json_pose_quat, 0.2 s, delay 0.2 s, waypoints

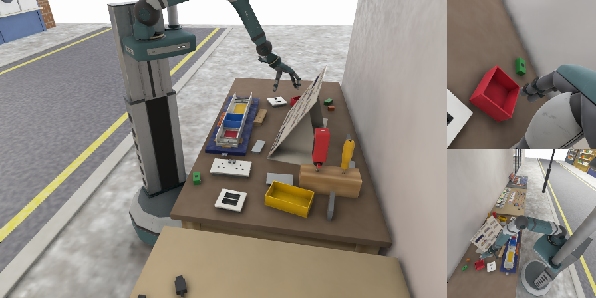R 405 545 117, 17 -4 -98, 34 94 2, 96, tips 15 -12 123, 24 104 125, 6 107 126. Base. Camera 1459 -486 688, -72 44 -54, 54 84 -3
{"arm": {"position": [0.405, 0.545, 0.117], "rotation": [0.088, 0.175, 0.981, -0.004], "gripper": 0.096, "thumb": [0.015, -0.012, 0.123], "index": [0.024, 0.104, 0.125], "middle": [0.006, 0.107, 0.126]}, "base": [0.000, 0.000, 0.000]}

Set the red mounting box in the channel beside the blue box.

{"arm": {"position": [0.427, 0.618, 0.096], "rotation": [0.101, 0.139, 0.985, -0.013], "index": [0.024, 0.106, 0.125]}, "base": [0.000, 0.000, -0.001]}
